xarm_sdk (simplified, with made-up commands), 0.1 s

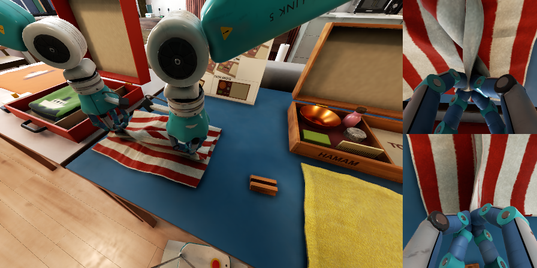R 357 65 67, 7 1 -100, 52 -86 3, 0, tips 0 -4 122, 9 0 119, 0 6 124, -4 0 127. L 419 299 54, 7 -2 -100, -87 -50 -5, 0, tips 0 8 122, 10 0 123, 0 -5 125, -11 0 119. Base. Head 8 45. Camera 157 11 323, 70 10 -71, 14 -99 0
right.set_servo_cartesian([357.0, 65.0, 66.9, 178.5, -3.7, 31.2])
right.set_gripper_position(0)
right.move_thumb(0.0, -4.3, 122.0)
right.move_index(8.6, 0.0, 118.8)
right.move_middle(0.0, 5.9, 124.3)
right.move_ring(-3.5, 0.0, 126.9)
left.set_servo_cartesian([418.7, 299.4, 54.4, -177.2, -2.7, -60.3])
left.set_gripper_position(0)
left.move_thumb(0.0, 7.5, 122.0)
left.move_index(10.1, 0.0, 122.5)
left.move_middle(0.0, -4.6, 125.2)
left.move_ring(-11.4, 0.0, 119.5)
base.move(0.0, 0.0, 0.0)
head.move(8.0, 44.9)

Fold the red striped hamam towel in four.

right.set_servo_cartesian([352.4, 66.4, 63.5, 179.1, -3.4, 31.2])
right.move_thumb(0.0, 25.8, 93.2)
right.move_index(-24.4, 0.0, 86.1)
right.move_middle(0.0, -36.0, 73.4)
right.move_ring(47.8, 0.0, 67.5)
left.set_servo_cartesian([415.3, 300.9, 53.0, -177.2, -2.7, -60.2])
left.move_thumb(0.0, -23.5, 95.0)
left.move_index(-31.8, 0.0, 78.5)
left.move_middle(0.0, 37.4, 71.6)
left.move_ring(23.2, 0.0, 86.8)
